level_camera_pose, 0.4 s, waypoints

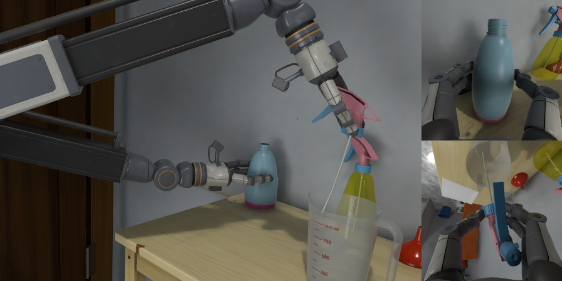R 239 122 732, 53 83 -16, 30 -1 95, 22, tips 0 -18 144, 12 22 146, -12 20 146. L 144 320 1102, 97 0 25, 25 -1 -97, 63, tips 0 44 145, 12 -34 146, -12 -38 147. Camera 404, 1 21 98, 100 -6 0
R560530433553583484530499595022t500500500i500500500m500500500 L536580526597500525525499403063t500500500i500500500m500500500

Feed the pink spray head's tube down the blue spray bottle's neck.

R558518443553585500501499600007t500524488i500476491m500481493 L535580525597500525525499403048t500471494i500523494m500523495
